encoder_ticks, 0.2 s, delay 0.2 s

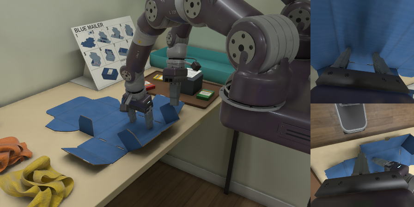R joints -2 40 38 84 31 32 -26, 402 -116 99, -17 27 -95, 3 96 27, 0. L joints -22 71 21 59 30 28 -96, 496 -46 18, 0 -25 -97, 100 -2 0, 66. Torso joints 871. Base. Camera -97 792 586, 49 -76 -43, -83 -55 4
2024,2503,2479,3000,2400,2413,1753,0,1797,2850,2282,2719,2394,2367,956,66,871,0,0,2048

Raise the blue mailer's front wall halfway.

2027,2620,2404,2876,2344,2481,1818,0,1798,2865,2282,2710,2397,2365,953,67,870,0,0,2048
